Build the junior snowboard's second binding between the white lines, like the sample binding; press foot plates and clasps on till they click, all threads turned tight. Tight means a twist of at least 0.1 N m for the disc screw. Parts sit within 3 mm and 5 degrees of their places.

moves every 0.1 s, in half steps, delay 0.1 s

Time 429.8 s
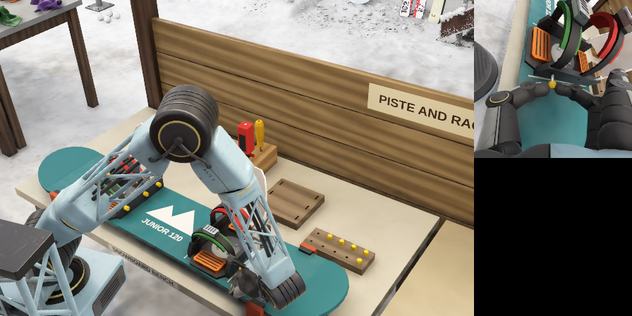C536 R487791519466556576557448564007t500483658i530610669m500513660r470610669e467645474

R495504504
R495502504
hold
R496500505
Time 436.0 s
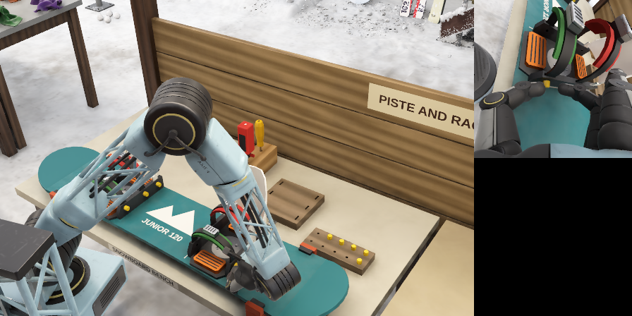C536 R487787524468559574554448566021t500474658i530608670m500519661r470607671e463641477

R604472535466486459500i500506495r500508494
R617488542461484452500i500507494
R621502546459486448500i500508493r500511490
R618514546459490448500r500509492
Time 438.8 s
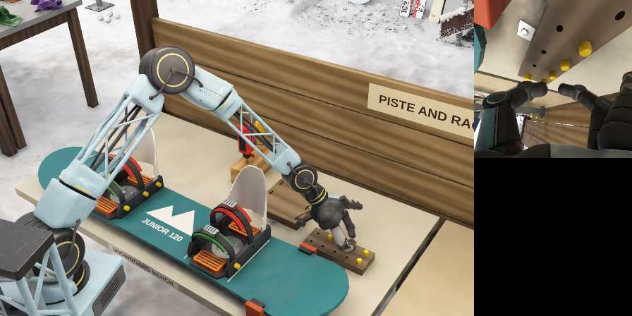C536 R567798551556582490515502599017t500479658i530624657m500519660r470625657e448659558

R498524499
R498520499
R500512500
hold
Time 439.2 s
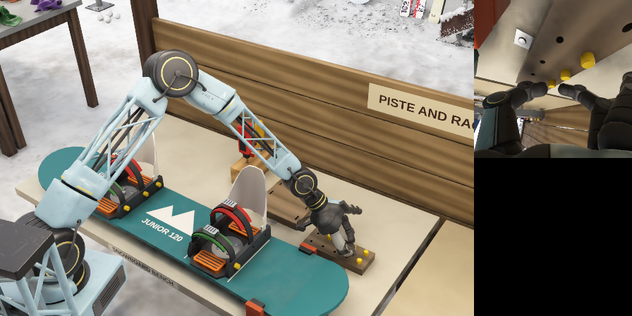C536 R567803551556582490515502599017t500479658i530624657m500519660r470625657e449662559

hold
Rt500501500m500498499
Rt500505500m500495499
Rm500495500
Rm500495500
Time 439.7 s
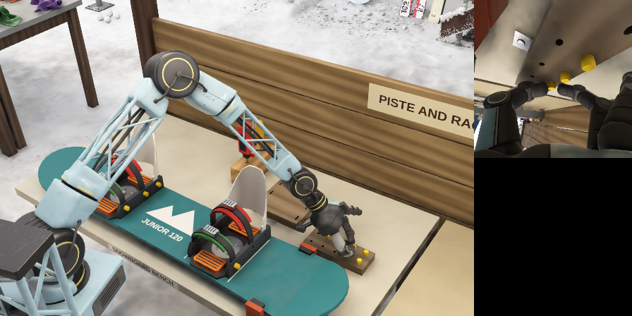C536 R567804551556582490515502599013t500481658i530624657m500517660r470625657e450662559

Rt500504500m500495500
Rm500495500
Rt500500499m500498499r500499501
R500502500i500495504m500497498r500494505
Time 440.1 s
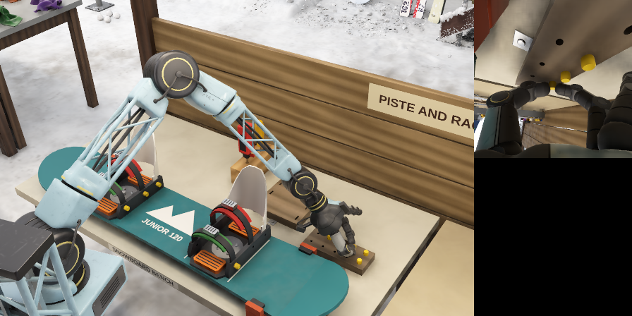C536 R567804551556582490515502599007t500483658i530624657m500514661r470625657e450662559

Rt500501498i500493506r500493506
Rt500503498i500493506m500496498r500493506
Ri500492506r500492506
R500498500i500493505r500493505
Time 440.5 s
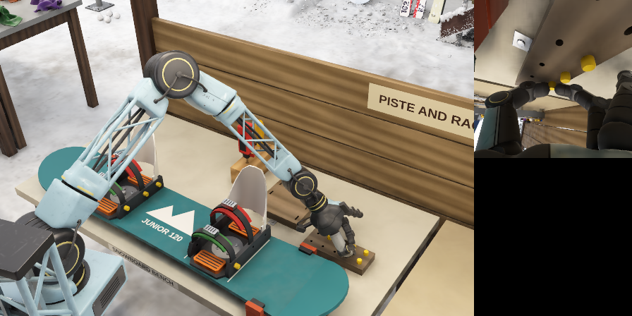C536 R567804551556582490515502599008t500482658i530619662m500513660r470619662e450662559

R500494500
R500490500t500503499i500495503r500495503
R498488499
R500490500
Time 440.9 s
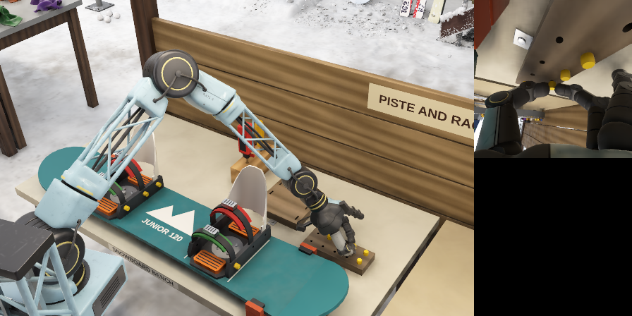C536 R567803551556582490515502599008t500482658i530612667m500513660r470612667e449662559

R500492500
R500494500
hold
hold
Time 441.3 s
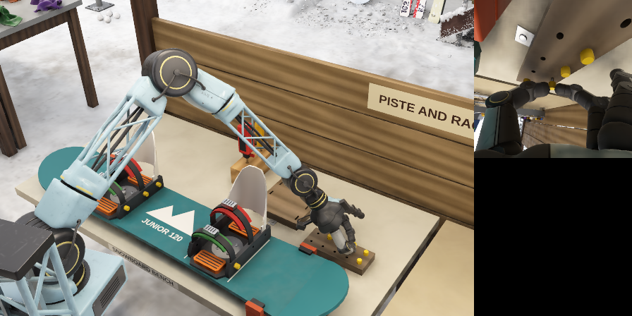C536 R567801551556582490515502599007t500482658i530609668m500513660r470610668e449661559

hold
R500496500
R498492499
R491482498501500506500
R481472495503502512500
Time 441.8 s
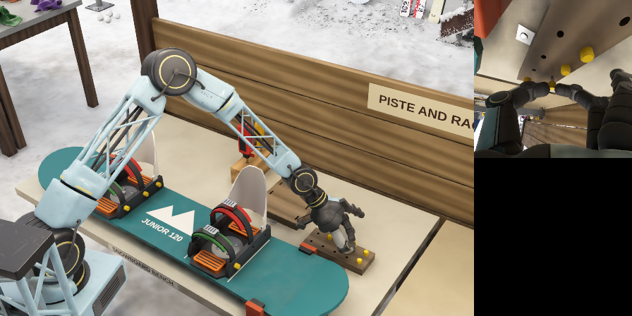C536 R567800551556582490515502599007t500482658i530609668m500513660r470610668e449660559

R467460490506508525500
R453454486509512537500
R435452483513514548500
R423452478519518557500e519450406
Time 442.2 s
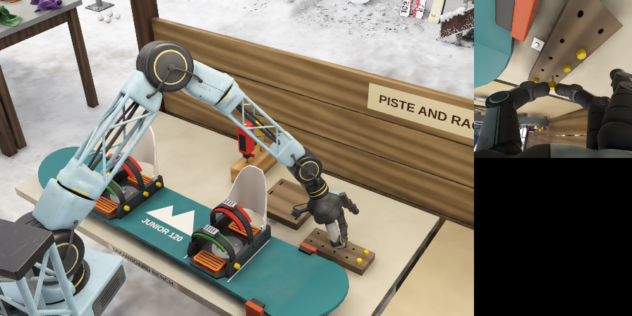C536 R558793549539592491520501598007t500482658i530609668m500513660r470609668e448651549

R417458476522520563500
R413468478525520565500
R412478477528522565500
R411484474531522564500
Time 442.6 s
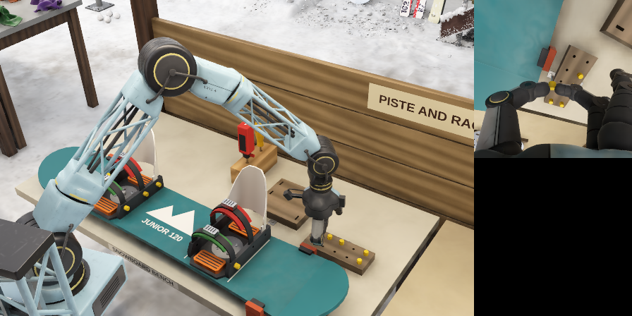C536 R540786544499600503533497594007t500482658i530609668m500513660r470609668e453643532

R411492474535522563500
R412498473536524561500
R412500473536524561500
R413502475536524558500
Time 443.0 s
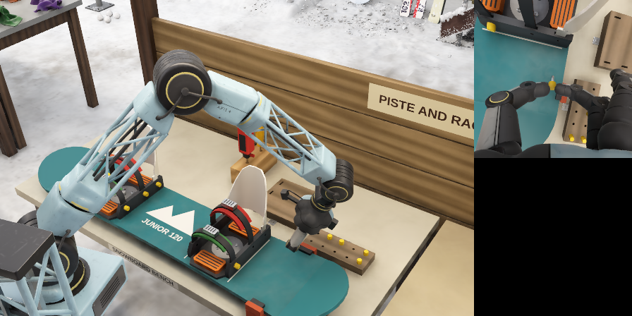C536 R522784539462588528549494587007t500482658i530609668m500513660r470609668e462645516

R420508479535522550500
R429516483531518542500e546542447
R446522491524514531500
R461528498516510522500
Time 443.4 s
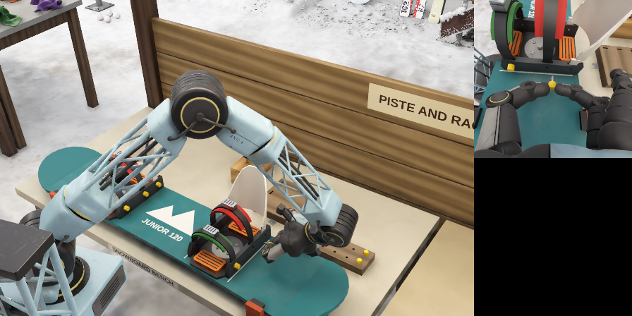C536 R506785536443564551562494578007t500482658i530609668m500513660r470609668e471651503

R479524501
R489520501
R495512504502500501500
R496508502
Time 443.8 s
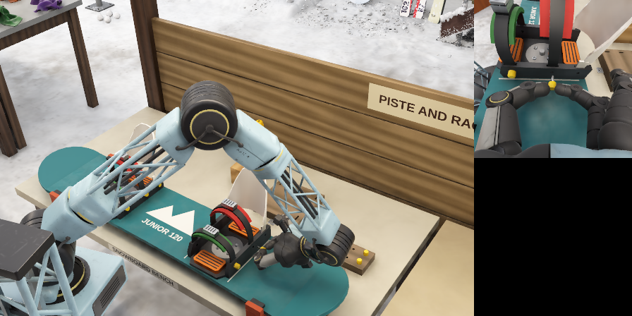C536 R502790536440558556565494576007t500482658i530609668m500513660r470609668e476656500

hold
hold
hold
R495502504498496499500
R491504508497494498500
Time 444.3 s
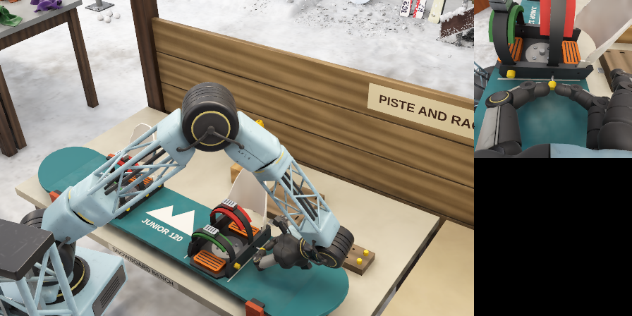C536 R502791536440557556565494575007t500482658i530609668m500513660r470609668e476657499

R490504510
R492504507
R495504504
R495504504
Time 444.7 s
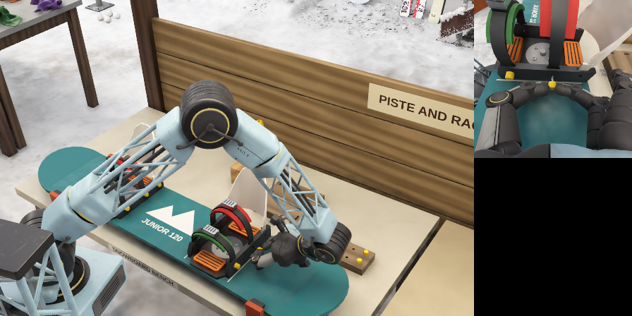C536 R500791538439559554563494577007t500482658i530609668m500513660r470609668e476657501

R495502504
R495502504
hold
R495500504
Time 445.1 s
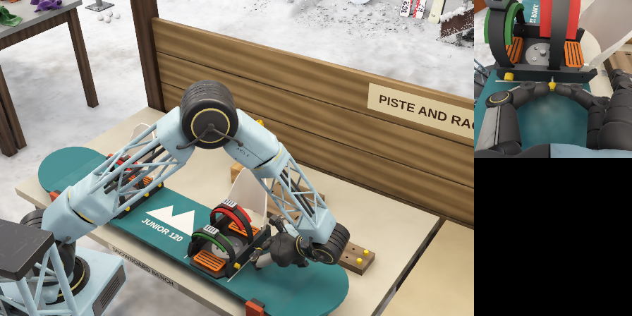C536 R499792538439558554563494577007t500483658i530609668m500513660r470609668e476657501

hold
hold
hold
hold
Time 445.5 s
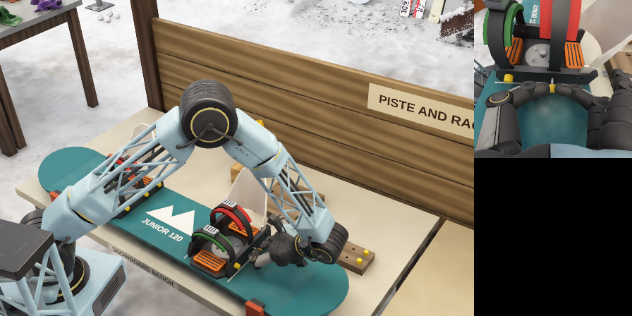C536 R499792539439558554563494577007t500483658i530609668m500513660r470609668e476656502

R503500500
R505498496
R508496493
R508494493
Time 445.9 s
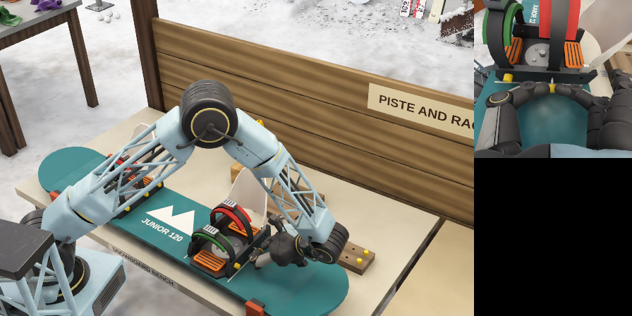C536 R499792539439558554563494577007t500483658i530609668m500513660r470609668e476657502

R507492498
R506494499
hold
hold
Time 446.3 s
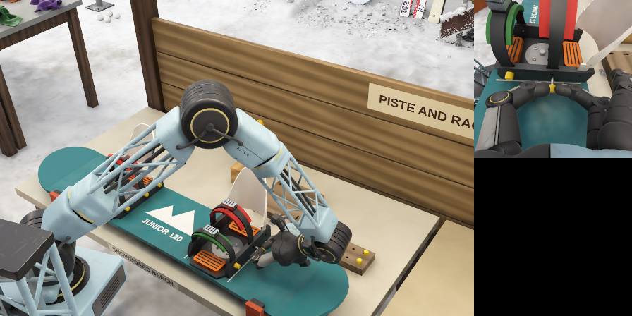C536 R501791538439559554563494577007t500483658i530609668m500513660r470609668e476656501

hold
R497496500500502500500
R494494501
R493498502501502498500
